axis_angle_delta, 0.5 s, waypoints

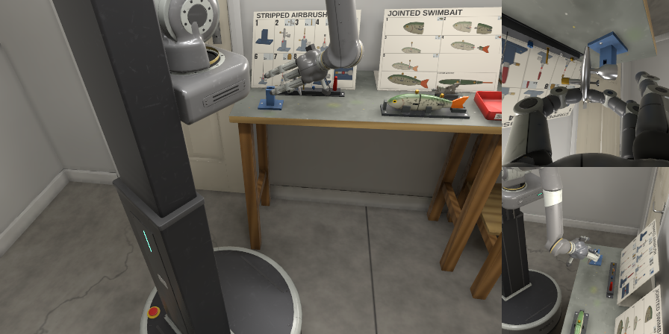R 555 137 947, 15 83 -53, -98 17 -1, 7, tips 0 -17 158, 30 96 176, 0 13 160, -30 94 176. Base. Camera -343 -645 1471, 51 60 -62, 73 -68 -7

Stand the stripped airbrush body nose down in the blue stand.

position: -3.1 5.2 3.0; rotation: 0.51 -0.24 -0.83 39.9; gripper: 0.0; thumb: 0.0 1.2 -0.7; index: 0.0 -0.1 0.0; middle: 0.0 -2.0 -1.3
base: 0.0 0.0 0.0
